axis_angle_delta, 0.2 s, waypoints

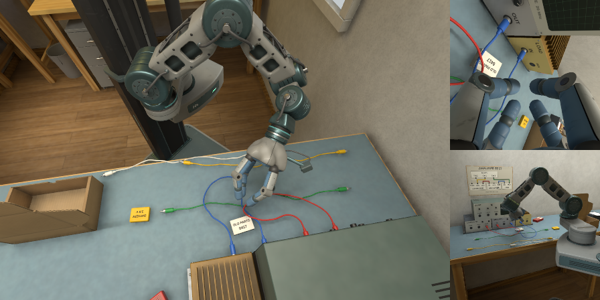R 534 -202 137, 9 -83 -56, -66 -47 58, 26, tips 0 -23 157, 22 0 158, 0 22 157, -22 0 157. Base. Camera 606 -381 664, -33 41 -85, 79 61 -1

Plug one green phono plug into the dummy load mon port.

position: -2.9 -1.8 -0.3; rotation: 0.11 0.03 -0.99 9.7; gripper: 2.6; thumb: 0.0 0.0 0.1; index: 0.0 0.0 0.0; middle: 0.0 0.0 0.0; ring: 0.0 0.0 0.0
